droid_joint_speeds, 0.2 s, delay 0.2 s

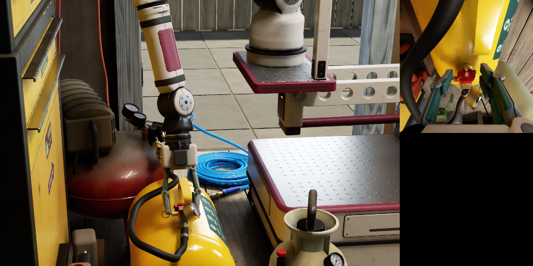R joints -25 69 18 116 -6 -13 -55, 663 348 305, -2 35 -94, -100 -2 2, 54. Torso joints 67. Camera 782 1772 1015, -11 -93 -34, -99 11 0

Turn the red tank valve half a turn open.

[0.48, 0.31, 0.41, -0.50, -0.07, 1.02, -0.10, 0.55, 0.000]
